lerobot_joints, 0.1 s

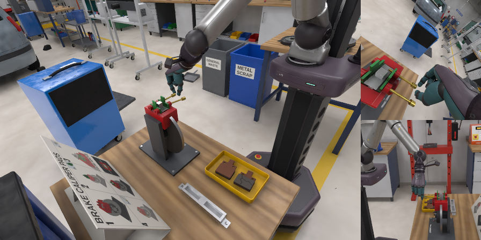R joints 5 36 -16 97 -40 39 95, 534 -247 1052, 0 0 -100, 13 -99 0, 3, tips 15 33 124, 16 60 125, 6 43 74, -9 40 66, -21 39 59. Torso joints 792. Base. Camera 905 360 1450, -42 -68 -61, -81 58 -10
{"j1.pos": 5.0, "j2.pos": 36.3, "j3.pos": -16.4, "j4.pos": 96.5, "j5.pos": -39.7, "j6.pos": 38.6, "j7.pos": 95.0, "grip.pos": 3, "thumb_x.pos": 15.4, "thumb_y.pos": 33.5, "thumb_z.pos": 123.8, "index_x.pos": 15.7, "index_y.pos": 59.5, "index_z.pos": 125.2, "middle_x.pos": 5.9, "middle_y.pos": 43.2, "middle_z.pos": 74.3, "ring_x.pos": -9.5, "ring_y.pos": 40.3, "ring_z.pos": 66.0, "little_x.pos": -21.0, "little_y.pos": 38.8, "little_z.pos": 59.0, "t1.pos": 792.0, "forward.pos": 0.0, "left.pos": 0.0, "turn_left.pos": 0.0}

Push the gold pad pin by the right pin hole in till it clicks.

{"j1.pos": 4.2, "j2.pos": 35.6, "j3.pos": -16.9, "j4.pos": 98.3, "j5.pos": -40.5, "j6.pos": 37.2, "j7.pos": 96.0, "grip.pos": 0, "thumb_x.pos": 14.4, "thumb_y.pos": 36.0, "thumb_z.pos": 123.8, "index_x.pos": 15.7, "index_y.pos": 55.7, "index_z.pos": 125.2, "middle_x.pos": 5.8, "middle_y.pos": 43.3, "middle_z.pos": 74.6, "ring_x.pos": -9.5, "ring_y.pos": 40.5, "ring_z.pos": 66.6, "little_x.pos": -20.9, "little_y.pos": 38.9, "little_z.pos": 59.4, "t1.pos": 791.9, "forward.pos": -0.2, "left.pos": 0.0, "turn_left.pos": 0.0}
